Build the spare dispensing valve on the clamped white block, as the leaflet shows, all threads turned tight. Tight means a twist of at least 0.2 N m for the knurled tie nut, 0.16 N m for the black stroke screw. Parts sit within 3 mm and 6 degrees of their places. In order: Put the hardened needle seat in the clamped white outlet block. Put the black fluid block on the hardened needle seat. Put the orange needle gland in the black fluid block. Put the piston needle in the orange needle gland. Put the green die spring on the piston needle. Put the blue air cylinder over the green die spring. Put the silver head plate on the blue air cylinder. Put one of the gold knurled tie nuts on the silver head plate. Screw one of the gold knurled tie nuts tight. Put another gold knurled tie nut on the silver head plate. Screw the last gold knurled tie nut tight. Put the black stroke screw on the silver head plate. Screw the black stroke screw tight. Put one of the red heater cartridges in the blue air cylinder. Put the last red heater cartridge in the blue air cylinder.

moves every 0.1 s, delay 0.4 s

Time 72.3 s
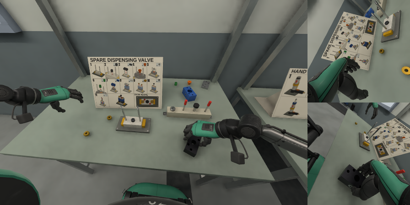C546 R547616305501600501412501547048t517521624i521588629m503580626r488584622l472589609e625556235 L397592339484594530429510430069t515495625i521411626m504411625r488410622l472409609e394585235 E506541

hold
hold
R499489501
R496476502500502500500t497525493m502477494
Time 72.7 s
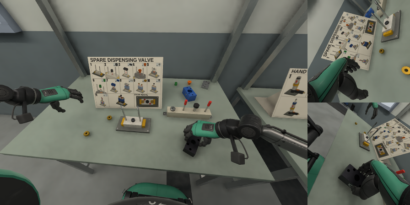C546 R547616305501600501411501547045t518522624i521583628m503580626r488580621l473588610e626556235 L397592339484594530429510430069t515495625i521411626m504411625r488410622l472409609e394585235 E506541

R486464506500506500500
R474458509500511500500
R463458513500515500500t496526492r500498500
R457460516500518500500
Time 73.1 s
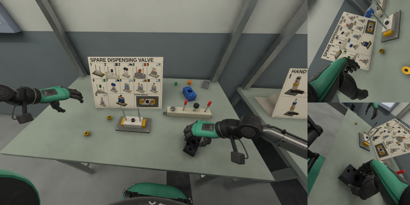C546 R547615305501600500411501547045t518521624i521582628m502579626r488579621l473588610e626556236 L397592339484594530429510430069t515495625i521411626m504411625r488410622l472409609e394585235 E506541

R454463517500519501500
R454463517500519501500
R455464517500519500500
R455464516500519500500
